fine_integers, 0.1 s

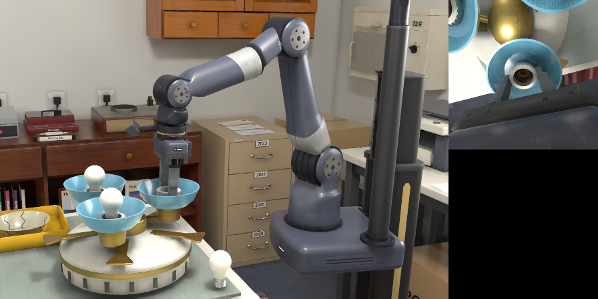R 486 191 191, 5 2 -100, 20 -98 -1, 53. Base. Camera 609 1423 606, -19 -95 -25, -98 19 2
48643,19074,19060,-31107,-3165,-741,5291,0,0,0

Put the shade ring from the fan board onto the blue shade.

48790,19158,18608,-31281,-3184,-73,4312,-1,-1,1
